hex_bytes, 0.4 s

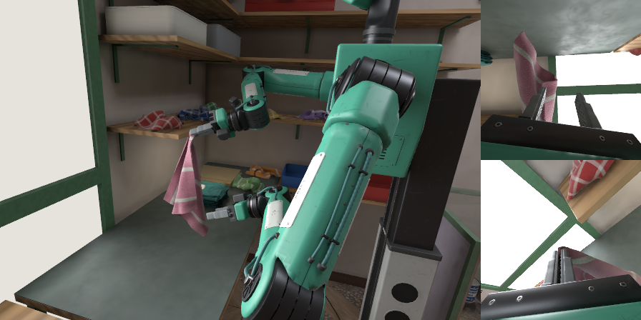R -139 164 850, -93 34 11, 31 60 74, 3. L -57 393 744, -88 37 29, -38 -20 -90, 50. Base. Camera 1387, 1 28 96, 100 -5 0

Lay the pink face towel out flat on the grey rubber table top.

803804800800800800FF87006858925B28245D0935800800800
